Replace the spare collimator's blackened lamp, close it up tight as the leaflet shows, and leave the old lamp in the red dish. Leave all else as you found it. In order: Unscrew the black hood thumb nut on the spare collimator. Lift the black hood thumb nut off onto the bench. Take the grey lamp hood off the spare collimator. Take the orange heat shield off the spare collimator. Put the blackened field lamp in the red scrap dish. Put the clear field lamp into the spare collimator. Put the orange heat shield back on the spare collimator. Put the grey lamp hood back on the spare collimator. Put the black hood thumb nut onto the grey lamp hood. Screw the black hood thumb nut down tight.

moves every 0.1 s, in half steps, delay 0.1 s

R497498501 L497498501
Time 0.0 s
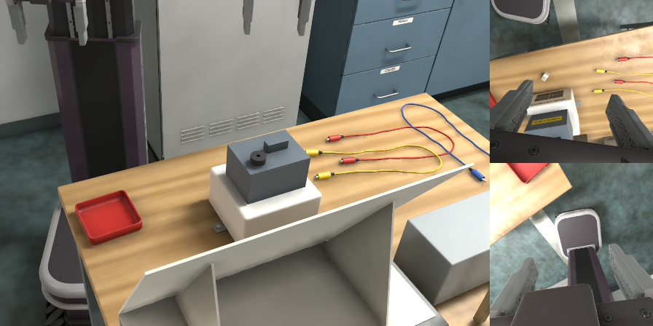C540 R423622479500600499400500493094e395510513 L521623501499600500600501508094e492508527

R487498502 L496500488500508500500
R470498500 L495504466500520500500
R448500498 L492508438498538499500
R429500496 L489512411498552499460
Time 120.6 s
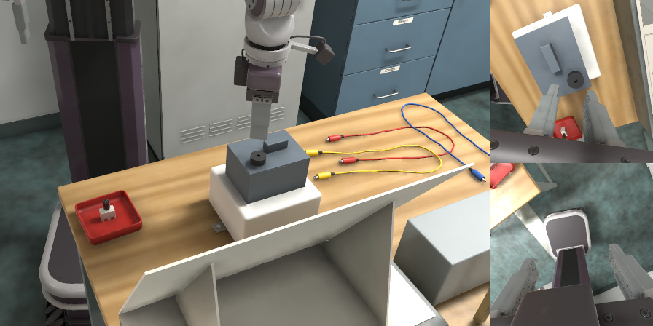C540 R398622477500600500400500493094e382507513 L513634440500600499494499400033e490539492

L481478536502426501500
L483486536502412501500
L478488545502406501500
L475486553500406500540
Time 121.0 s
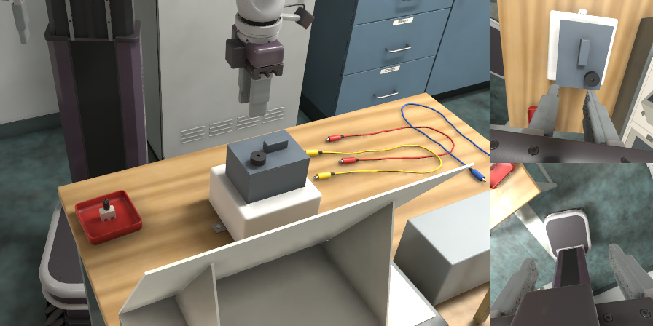C540 R398622477500600500400500493094e382507513 L510630447501600500546500411033e488530497

L471486558500406500540
L471486558499406502540
L471486558499404502522
L475486553502412501500
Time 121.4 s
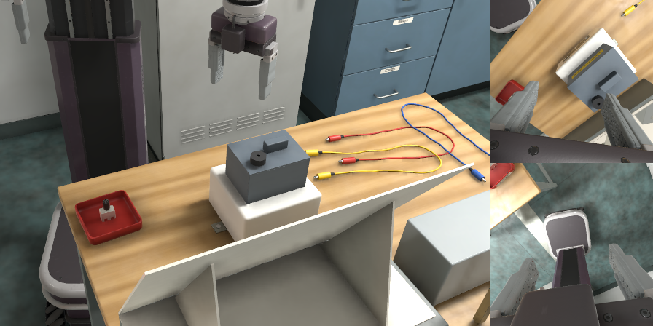C540 R398622477500600500400500493094e382507513 L505628459501600499592499461094e484522504

L478490545502426501500
L482492532502448501500
L492496516500476500500
hold
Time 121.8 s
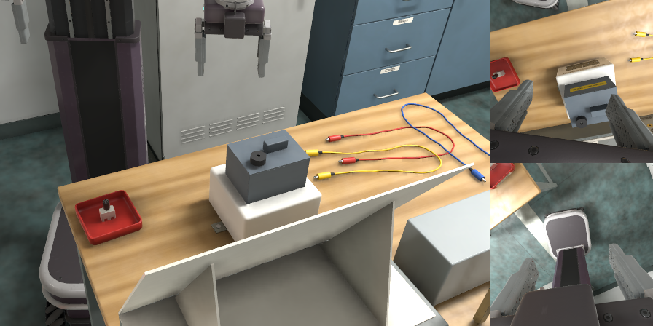C540 R398622477500600500400500493094e382507513 L501626467501600501600499507094e482517509

L499498502
hold
hold
hold
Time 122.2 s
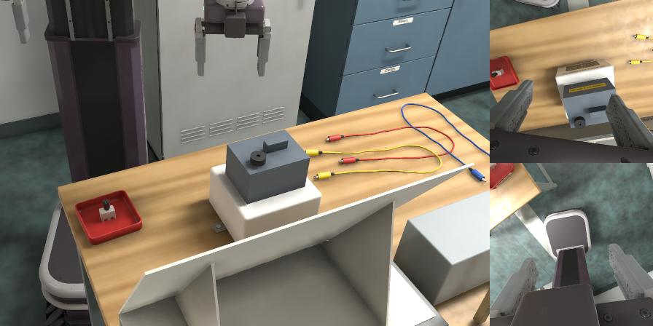C540 R398622477500600500400500493094e382507513 L501626467501600500600499508094e482517509

hold
hold
hold
hold
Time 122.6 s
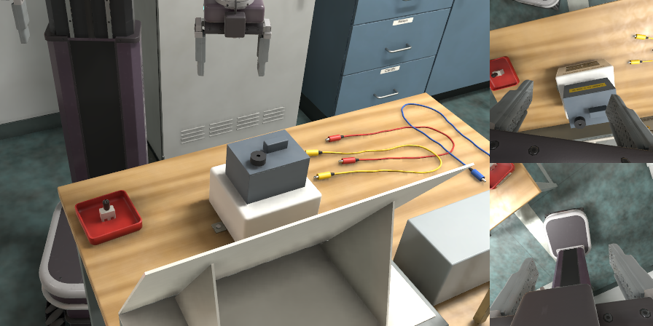C540 R398622477500600500400500493094e382507513 L501626467501600500600499508094e482517509

hold
hold
hold
hold
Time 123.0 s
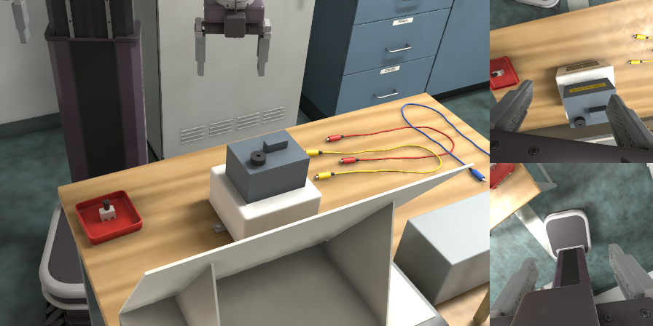C540 R398622477500600500400500493094e382507513 L501626467501600500600499508094e482517509

done
